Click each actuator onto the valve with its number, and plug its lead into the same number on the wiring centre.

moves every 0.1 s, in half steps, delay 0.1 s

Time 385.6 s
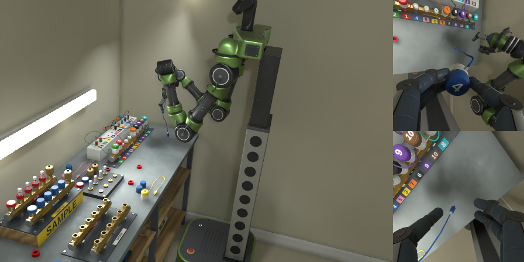C525 R476732807500600500582500558050t500466646i512533646m488533647e559719788 L481676747501589546531456584028t500522644i512478646m488478645e508711690

L588550612483502511500
L588550608483500511500
L577544590485498511500
L562534571488498509500
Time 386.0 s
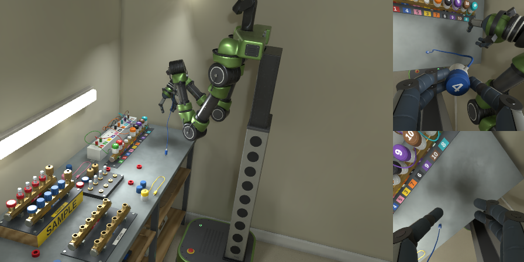C525 R476732807500600500582500558050t500466646i512533646m488533647e559719788 L494684764497593537534466588028t500522644i512478646m488478645e519713698

L540520544
L523510521498500504500
hold
L504500500
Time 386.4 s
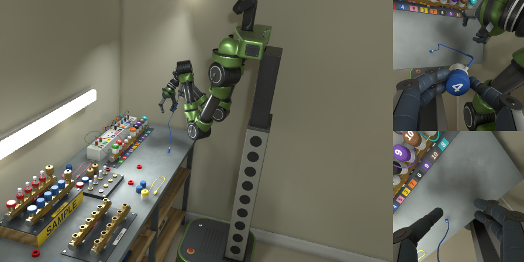C525 R476732807500600500582500558050t500466646i512533646m488533647e559719788 L500688772494594533534471589028t500522644i512478646m488478645e525714702

hold
hold
hold
hold
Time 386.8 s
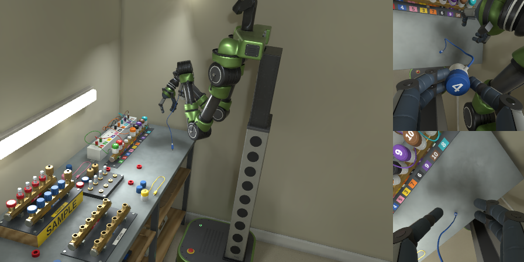C525 R476732807500600500582500558050t500466646i512533646m488533647e559719788 L500688772494594534534470589028t500522644i512478646m488478645e525714702

L500500496
L500500494
hold
hold
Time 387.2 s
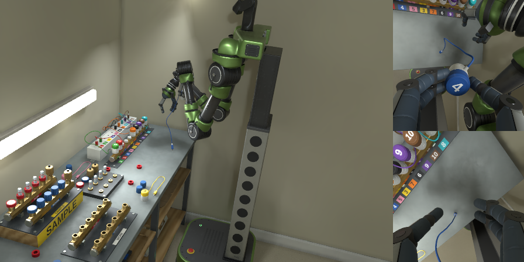C525 R476732807500600500582500558050t500466646i512533646m488533647e559719788 L500688771494594534534470589028t500522644i512478646m488478645e525714701

hold
hold
L474500493
L443502489
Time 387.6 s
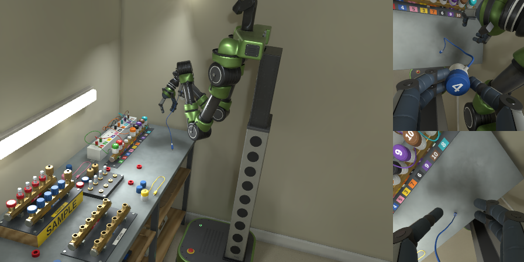C525 R476732807500600500582500558050t500466646i512533646m488533647e559719788 L500688771494594534534470589028t500522644i512478646m488478645e525714701

L403506485
L375512483
L357522483
L351530484500498500500
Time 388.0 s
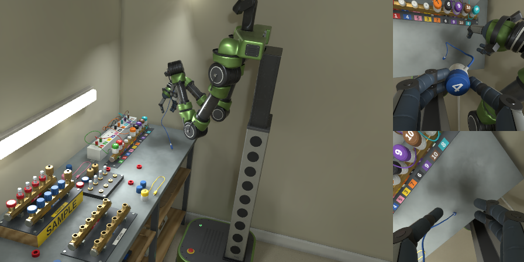C525 R476732807500600500582500558050t500466646i512533646m488533647e559719788 L485689769494594534534470589028t500522644i512478646m488478645e520713701

L351542490498492500500
L355552494496484498500
L364562499492472494500
L374568501488462493500
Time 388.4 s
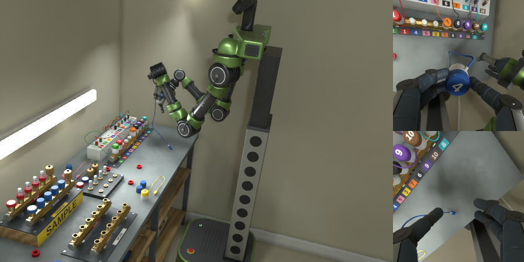C525 R476732807500600500582500558050t500466646i512533646m488533647e559719788 L462696768494594532530471591028t500522644i512478646m488478645e511710700

L386572500485454491500
L398572497485450491500
L408570495485448491500
L415570490483448491500
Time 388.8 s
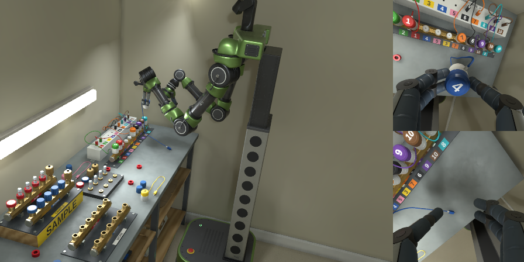C525 R476732807500600500582500558050t500466646i512533646m488533647e559719788 L444707768493597524507477597028t500522644i512478646m488478645e506708700

L421568488483448489500
L427570486483448489500
L433574481485448489500t500467484m500531484
L439578477485448491500
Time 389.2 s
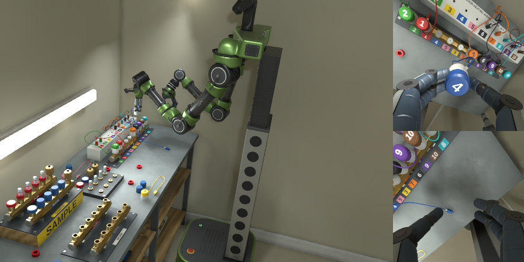C525 R476732807500600500582500558050t500466646i512533646m488533647e559719788 L431718766495599513479486597028t500523644i512478646m488478645e503706701

L444582471485448491500
L448588465483448491500
L452596456483450489500
L453604450483450489500
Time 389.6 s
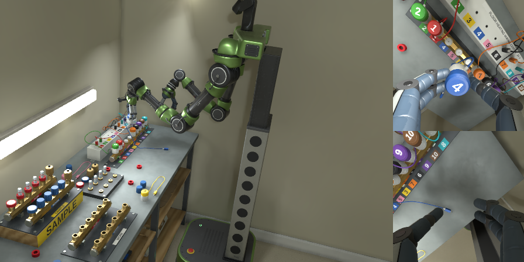C525 R476732807500600500582500558050t500466646i512533646m488533647e559719788 L422731762498600504453496588028t500523644i512478646m488478645e502705701

L459608446485454491500
L467608448488460493500
L478596457492474496500
L488578469
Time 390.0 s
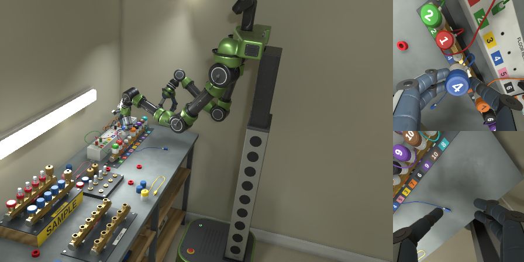C525 R476732807500600500582500558050t500466646i512533646m488533647e559719788 L416746755504600497435505576028t500523644i512478646m488478645e500705701

L495550480498494500500
hold
hold
hold
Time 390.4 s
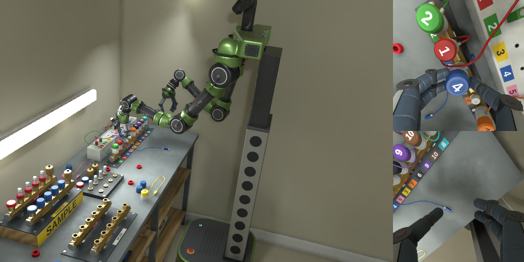C525 R476732807500600500582500558050t500466646i512533646m488533647e560719788 L415756751505600495430507571028t500523644i512478646m488478645e500705699

hold
hold
L502506498506500504500
L502514496508500508500
L502522496510500507500
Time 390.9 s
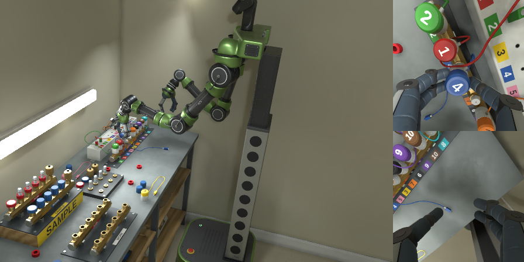C525 R476732807500600500582500558050t500466646i512533646m488533647e559719788 L415757751504600496430505571028t500523644i512478646m488478645e501705699

L502526496
L502532498504500504500
L502538498
L502542498
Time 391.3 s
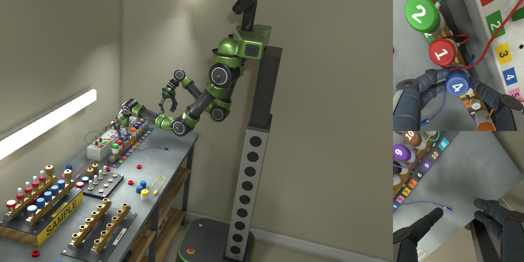C525 R476732807500600500582500558050t500466646i512533646m488533647e559719788 L415761750501600500430501571028t500523644i512478646m488478645e503707697

L502542498
L504540496
Lt500464479i500528488m500527490
hold
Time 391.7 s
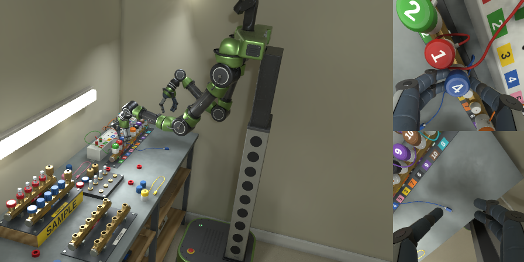C525 R477731806500600500582500558050t500466646i512533646m488533647e559719788 L414763751499600501430499571027t500522644i512478645m488477644e503707697

L504534496
L506522496
L506510496t500467482
L506500496
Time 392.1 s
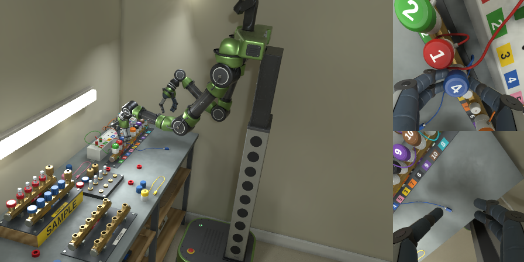C525 R477732807500600500582500558050t500466646i512533646m488533647e559719788 L414764751500600500430500571027t500521643i512477644m488476644e502707698

L506492496
L506492496
L506492496
hold
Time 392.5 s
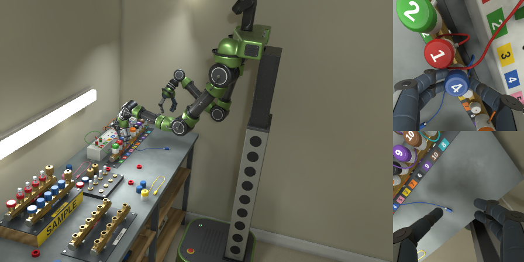C525 R476732807500600500582500558050t500466646i512533646m488533647e559719788 L414763751501600500430501571028t500521643i512477645m488476645e503707698

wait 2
Lt500465480
Lt500472487i500522493m500521493
L504496498t500490497i500508498m500507498
L502498500t500501500i500499500m500499500
L502500500500500500500t500502500i500498500m500498500
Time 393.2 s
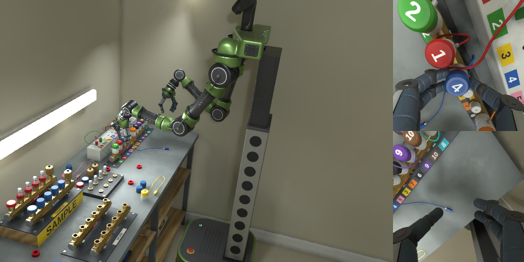C525 R476732807500600500582500558050t500466646i512533646m488533647e560719788 L414763750501600500430501571029t500523644i512478645m488477645e503707697

Lt500502500i500497500m500497500
Lt500503500i500496500m500496500
hold
hold
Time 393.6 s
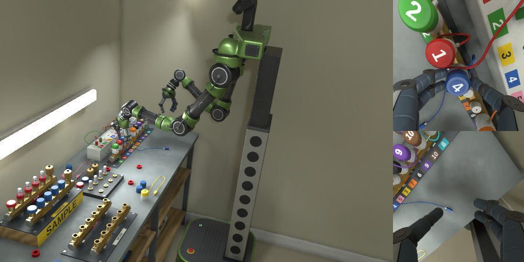C525 R476732806500600500582500558050t500466646i512533646m488533647e560719788 L414763750501600500430501571035t500526644i512475646m488474645e503707697

Lt500503500i500497500m500498500
Lt500503501i500497501m500497501
Lt500504501i500497501
R502500496t500505500i500496500m500495500 L502494498
R501512488498496494500t500512500i500488500m500487500 L502474498t500502501
R503526478495490486500t500513499 L502448498i500499500
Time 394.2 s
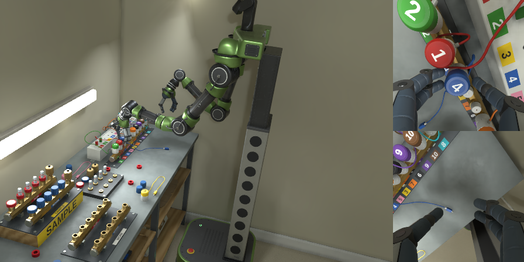C525 R476732807500600500582500558049t500467646i512532646m488533647e559719788 L414763751501600500430501571045t500531645i512470646m488469646e503707698

R502544464493482476500t500505499i500493500m500493499 L507420488500504500500
R502558454490478470500t500511496i500492498m500491497 L515404475500508500500t500502500i500497500m500498500
R503568446490474466500t500503500i500497500m500496499 L529408448500510500500i500498500
R503572442488472465500t500508498i500494498m500493498 L542422422500512500500
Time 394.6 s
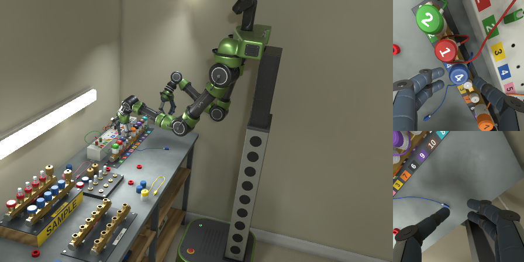C525 R476738802510599498577494563026t500478644i512521646m488521646e557719788 L415754749501600500431501572047t500533646i512469646m488469646e503707697

R505574440488472463500t500517493i500486495m500486495 L555446395500512500500
R503576440488472463500t500501500i500498500m500499500 L564468380500514500500
R503576442488472463500t500507498i500493499m500494499 L569490370500514500500
R503576442488472465500t500489506i500507504m500508504 L571502368500514500500
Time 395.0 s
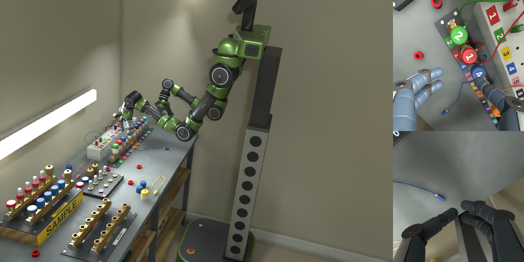C525 R477749793530595495564484575002t500492640i512511643m488510643e552718788 L422744736500600500436500576050t500534645i512468646m488468646e510712690

R503576442488472465500t500491504 L571512366500514498500
R503576440488472465500t500491503 L571518368500514498500
R505576442488474465500 L571522368500514500500
R505572444488474465500 L571524370498512500500
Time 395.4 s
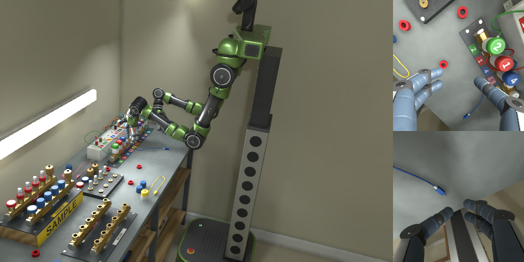C525 R478761784549587495548477584018t500482645i512517647m488517646e544716787 L433745716500600501442500581050t500534645i512468646m488468646e522717681

R505560452490478470500i500501500m500501500 L571524370498512500500
R504546462491482476500 L571524370498512500500
R503530476 L571522368500512500500
L571520370500514500500
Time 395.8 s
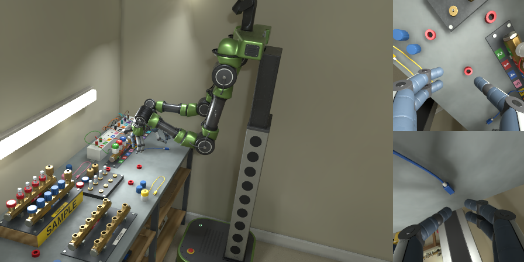C525 R479771777564577498533475591021t500480645i512518647m488518647e534712786 L443749696500600500447500585050t500534645i512468646m488468646e535720676

L569516370500514500500
R502500500500500500500 L568512376498512500500
L560506393498510500500
L548502415498508498500
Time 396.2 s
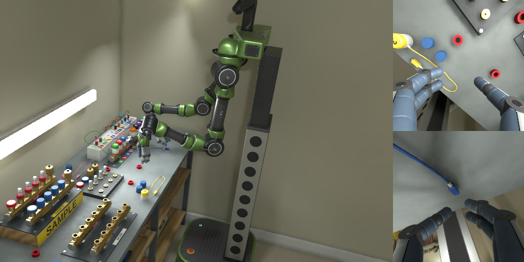C525 R479773775566575498530475592021t500480645i512518647m488518647e532711785 L454751676500600501453499588050t500534645i512468646m488468646e544720675

L531500446
hold
hold
hold
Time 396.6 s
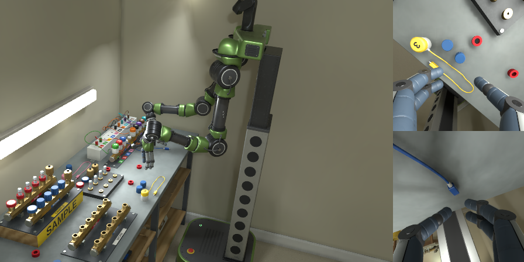C525 R479773775566575498530475592021t500480645i512518647m488518647e532711785 L460752665500600501456499590050t500534645i512468646m488468646e546720675

hold
hold
R502518502500498498500
R502534502
R502546502
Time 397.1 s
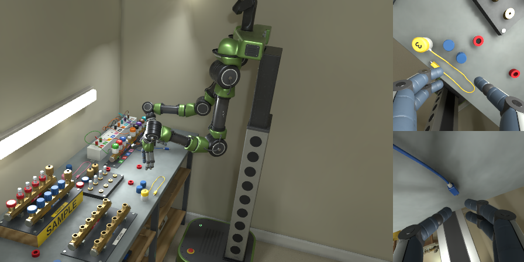C525 R479773775567575498530475592021t500480645i512518647m488518647e531711785 L460752664500600500456500590050t500534645i512468646m488468646e546720675

R502548502500498498500
R502544502
R502536502
R502524500
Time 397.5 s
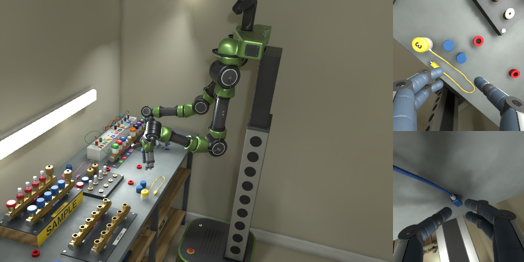C525 R479780775568573499529475592021t500480645i512518647m488518647e528709786 L460752664501600500456500590050t500534645i512468646m488468646e546720675

hold
hold
Rt500503501i500494500m500495500
hold
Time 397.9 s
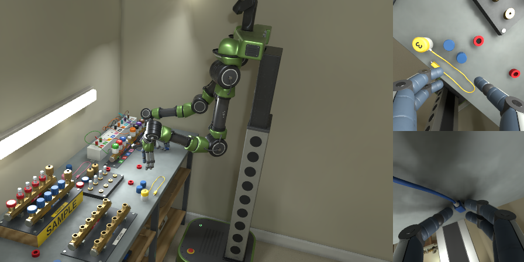C525 R478783775568573499529475593019t500482644i512518647m488518647e527708786 L460752664500600500456500590050t500534645i512468646m488468646e546720675

R504504504i500494500m500495500
Rt500503501i500493500m500495500
Rt500504501m500495500
Rt500504500i500493499m500495500
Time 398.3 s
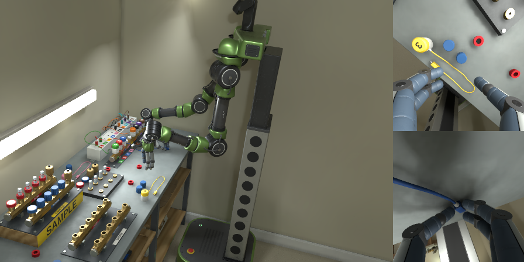C525 R478783775568573499529475592011t500486645i512514647m488513647e527708786 L460752664500600500456500590050t500534645i512468646m488468646e546720675

Rt500505500i500492499m500494500
Rt500500499i500497499m500494500
Rt500508497i500491497m500495498
Rt500522487i500479490m500485491
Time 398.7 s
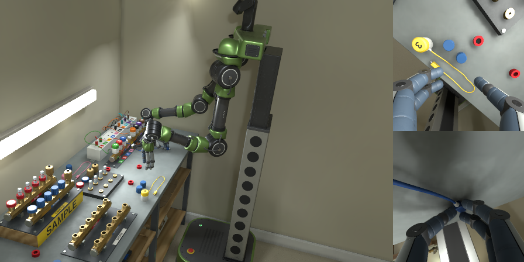C525 R478783776568573500529474592004t500489646i512513648m488507647e527708786 L460752664500600500456500590050t500534645i512468646m488468646e546720675

Rt500534477i500469483m500476485
Rt500534474i500464479m500476485
Rt500530479
Rt500528481i500463478
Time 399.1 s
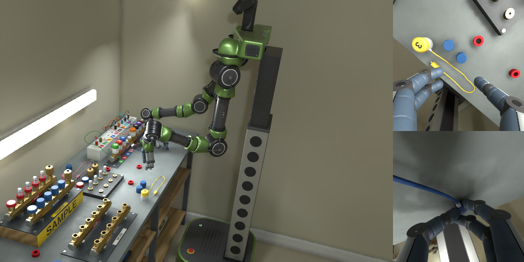C525 R478783775568573500529474592000t500495642i512514648m488498642e527708786 L460752664500600500456500590050t500534645i512468646m488468646e546720675

Rm500483489
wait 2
R504478502500500504500
R502450502501500510500
R492410500501500520500t500526483m500485490
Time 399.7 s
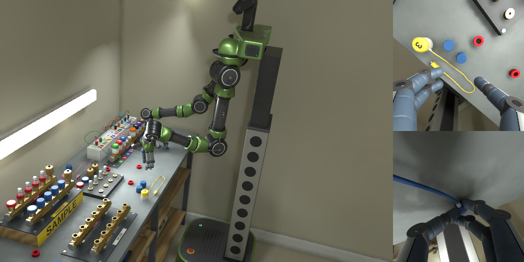C525 R478782775568574500529474592000t500495642i512514648m488497641e527708786 L460752664500600500456500590050t500534645i512468646m488468646e546720675

R480382497504502532500t500521488i500467482m500489493 L504498500
R466368494504502538500t500516492i500471485m500493496
R450364493506502542500t500520489i500468483m500490494
R434368493506502542500t500524485i500466480m500486491
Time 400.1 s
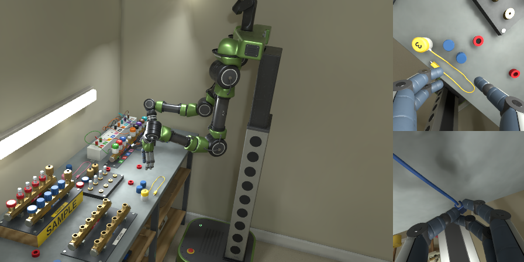C525 R475768775557582500533477592000t500494642i512514648m488498642e536713785 L460752664501600500456500590050t500534645i512468646m488468646e546720675

R422374494506502542500t500527482i500463478m500484489
R411382493506502542500t500528481i500462476m500483488
R407388493506502542500m500483489
R402394493506502544500t500526484i500463478m500485491
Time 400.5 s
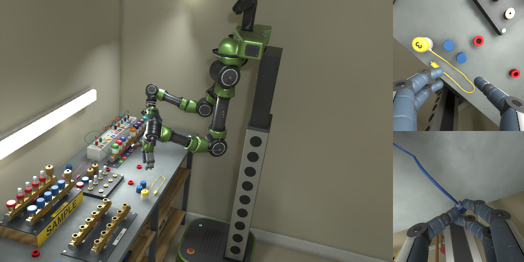C525 R463749774537593503538482591000t500495642i512514648m488497641e534712784 L460752664501600500456500590050t500534645i512468646m488468646e546720675

R398398493506502544500t500521489i500467481m500489494
R392404494506502544500t500516493i500471485m500494497
R388408494506502542500t500510496i500475487m500497498
R384416494506502542500t500509496i500477488m500498498
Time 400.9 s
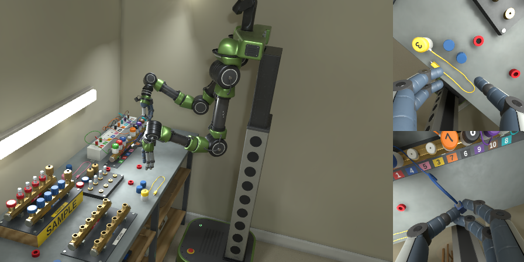C525 R447733773515599506542489590000t500494643i512514648m488497642e526708783 L460752664500600500456500590050t500534645i512468646m488468646e546720675

R380422494506502544500
R375434493506502546500
R371444493506502546500t500516493i500475487m500494497
R367464493506502546500t500520490i500472485m500491495
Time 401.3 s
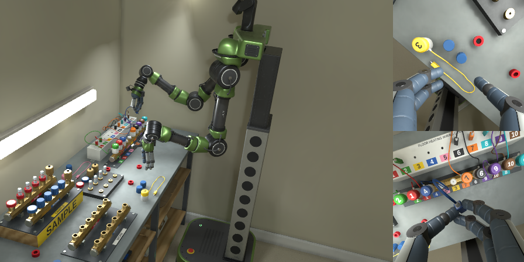C525 R428721772493599509545496589000t500492644i512513647m488498642e518702782 L460752664501600500456500590050t500534645i512468646m488468646e546720675

R365484491506500546500t500523487i500469483m500489493
R373518491507502548500t500526484i500467480m500487491
R387548490507502548500t500528482i500464478m500485490
R411584491507502548500t500529480i500463476m500484489
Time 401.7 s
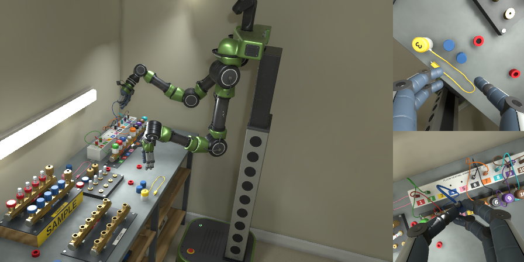C525 R406717770470595512546503589000t500493643i512513647m488496641e511697781 L460752664500600500456500590050t500534645i512468646m488468646e546720675

R435612491507502548500t500529481i500462476
R461634490507502548500m500485490
R482644493506502546500
R496638496506502540500
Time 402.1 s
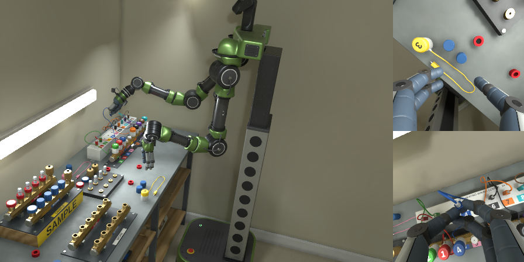C525 R393731769448584515545512589000t500494643i512513647m488495640e515701779 L460752664501600500456500590050t500534645i512468646m488468646e546720675

R504624500504502532500
R506604502
R506582502t500526484i500463477m500487491
R506552502t500521489i500467481m500491495
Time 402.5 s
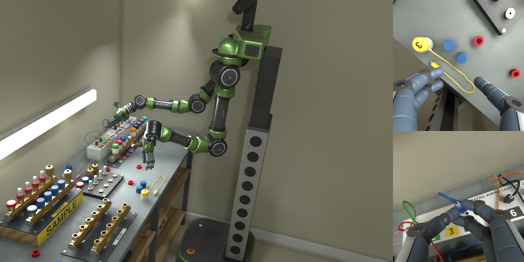C525 R391751768434573517543518589000t500494643i512513647m488495640e522705779 L460752664500600500456500590050t500534645i512468646m488468646e546720675

Rt500516493i500471484m500495497
R504510502t500510496i500475487m500499499
Rt500510496i500476488m500499499
Ri500477488m500499499
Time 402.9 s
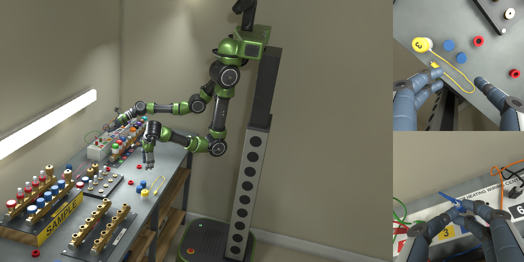C525 R392757768433572518543518588000t500492644i512513647m488496641e522705779 L460752664501600500456500590050t500534645i512468646m488468646e546720675

hold
R502498500500500502500
R504502500498500504500
R504506502494500508500
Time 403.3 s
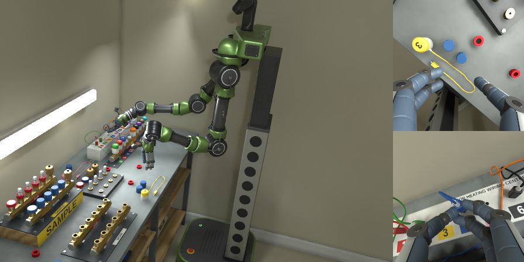C525 R392757768433572517543519588000t500492644i512513647m488497642e522705779 L460752664501600500456500590050t500534645i512468646m488468646e546720675

R506510502491500511500
R506512504489500511500
R506512504490500509500
R504514504492500506500
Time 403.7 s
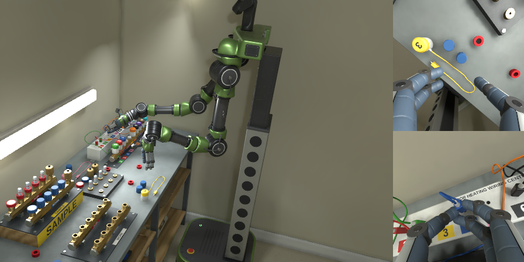C525 R392759768430569515542524588000t500492644i512513647m488497642e523706779 L460752664501600500456500590050t500534645i512468646m488468646e546720675

R502518504496500504500
R500520502
R500516502
Rt500515493i500474486m500495497
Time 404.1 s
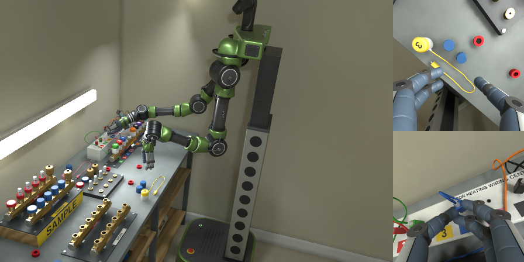C525 R392761768428568513541528587000t500492644i512513647m488497641e523706780 L460752664500600500456500590050t500534645i512468646m488468646e546720675

Rt500519490i500472484m500492495
Rt500523487i500469482m500490494
Rt500526484i500467480m500488492
Rt500529482i500464478m500486491
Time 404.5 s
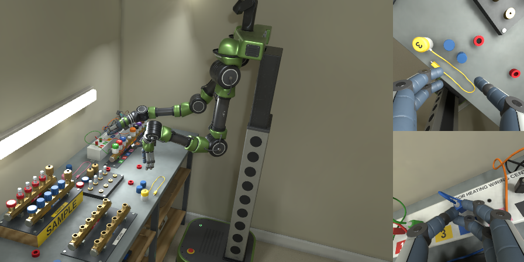C525 R392762768427567513541528587000t500492644i512512646m488496641e523706780 L460752664500600500456500590050t500534645i512468646m488468646e546720675

Rt500530481i500463476m500485490
Rt500529481
R504508504
R502512504
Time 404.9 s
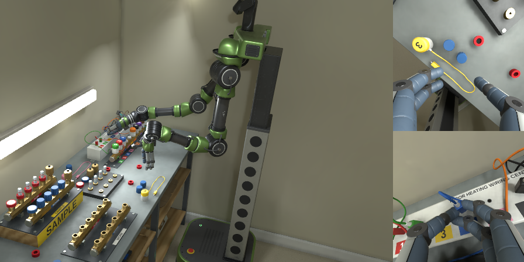C525 R392762768427567513541528587000t500493644i512513646m488494640e523706780 L460752664500600500456500590050t500534645i512468646m488468646e546720675

R502516504
R502520504
R504524502
hold
